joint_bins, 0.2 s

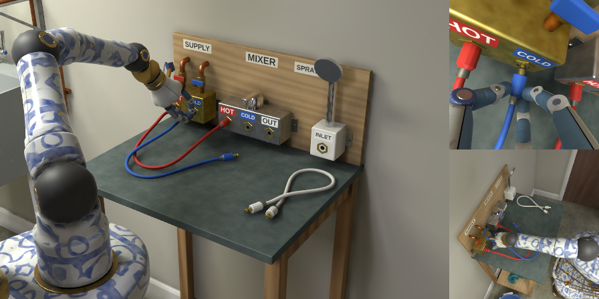R joints -67 55 -57 83 29 35 109, 652 256 69, 57 -16 -81, -10 -99 12, 8, tips 0 -26 145, 5 1 147, -5 1 147. Torso joints 474. Base. Camera -477 -827 763, 68 57 -46, 64 -77 -1

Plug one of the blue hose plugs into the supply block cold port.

130 130 129 124 128 129 128 53 128 128 128 128 128 128 128 128 128 128 128 128 128
